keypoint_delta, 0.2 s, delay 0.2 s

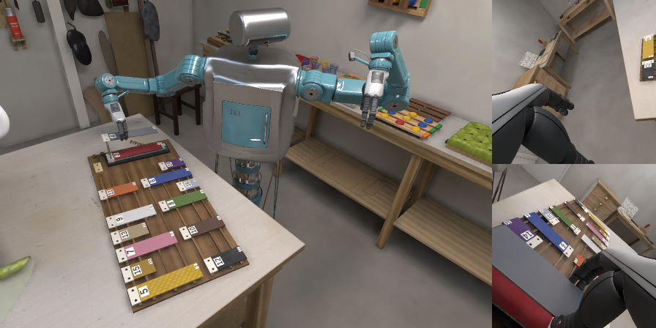R -495 800 1276, 0 100 0, 48 0 -88, 52, tips 15 12 125, 22 79 126, 4 79 125. L 397 487 951, 0 100 0, 22 0 98, 96, tips 15 12 123, 21 -106 124, 4 -106 125. Base. Camera 937, 3 59 81, 100 -5 0

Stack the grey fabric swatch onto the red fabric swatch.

R500514500508500487493500512t502528495i499482497m500490498
